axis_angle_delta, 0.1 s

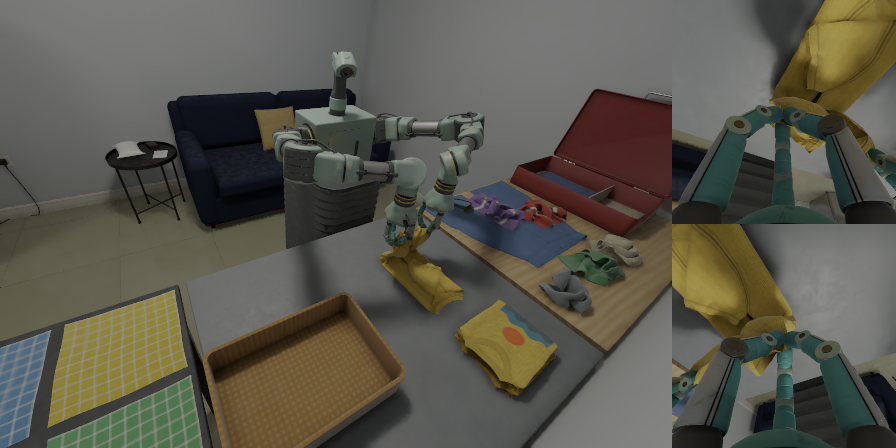R 512 -74 929, 0 3 -100, -87 -49 -2, 3, tips 0 -8 146, 5 5 147, -11 7 145. L 517 77 929, 0 -3 -100, 86 -51 2, 2, tips 0 7 146, 7 -6 147, -9 -7 145. Base. Camera 946 -623 1492, -64 47 -61, 54 84 8

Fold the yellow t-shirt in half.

right position: 2.5 0.0 -1.0; rotation: -0.08 -0.91 -0.40 0.2; gripper: 3.6; thumb: 0.0 2.9 -2.1; index: -3.4 -2.2 -3.6; middle: 3.1 -1.9 -2.7
left position: 2.5 -0.1 -1.0; rotation: 0.26 -0.95 -0.17 0.2; gripper: 3.9; thumb: 0.0 -3.0 -2.1; index: -3.6 2.3 -3.6; middle: 3.2 2.0 -2.9
base: 0.0 0.0 0.0
